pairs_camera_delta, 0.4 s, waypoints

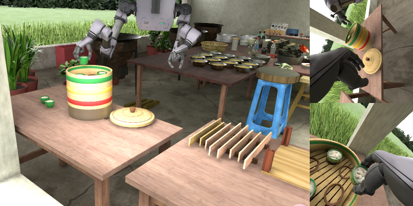R -450 -281 1769, -6 94 34, -86 13 -49, 53, tips 15 12 125, 23 79 126, 5 79 125, -12 42 56, -28 39 51. L 134 -230 1756, -4 100 0, 100 4 6, 32, tips 15 -23 124, 23 -70 125, 5 -70 126, -11 -40 66, -27 -37 59. Base. Camera 711, 5 -94 -35

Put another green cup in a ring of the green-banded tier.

R: position x=+49 y=+56 z=+23 rotation rx=+0.5 ry=-1.7 rz=-0.6 grip=-14 thumb thumb_x=+1 thumb_y=+19 thumb_z=-2 index index_x=-1 index_y=-9 index_z=-1 middle middle_x=+0 middle_y=-10 middle_z=-2 ring ring_x=+0 ring_y=+0 ring_z=+0 little little_x=+0 little_y=+0 little_z=+0 | L: position x=-1 y=+0 z=+1 rotation rx=+0.0 ry=+0.0 rz=+0.1 grip=-1 thumb thumb_x=+0 thumb_y=+0 thumb_z=+0 index index_x=+0 index_y=+0 index_z=+0 middle middle_x=+0 middle_y=+0 middle_z=+0 ring ring_x=+0 ring_y=+0 ring_z=+0 little little_x=+0 little_y=+0 little_z=-1 | base forward=+0 left=+0 turn_left=+0.0
